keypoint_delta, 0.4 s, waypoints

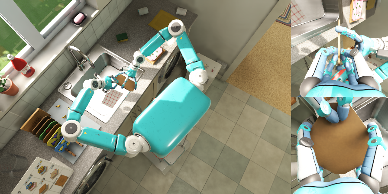R -176 1242 579, -50 69 -53, 13 66 74, 126, tips 0 -81 118, 81 0 118, 0 82 118, -82 0 117. L -227 1185 561, 54 72 43, -12 -44 89, 5, tips 0 8 122, 10 0 122, 0 -10 122, -8 0 123. Base. Camera 1438, -2 93 35, 100 3 0

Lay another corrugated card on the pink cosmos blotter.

R500500500t500505502i491500504m500491504r510500504 L500500500499494513502506488t500509500i509500500m500491500r490500500 B500500500
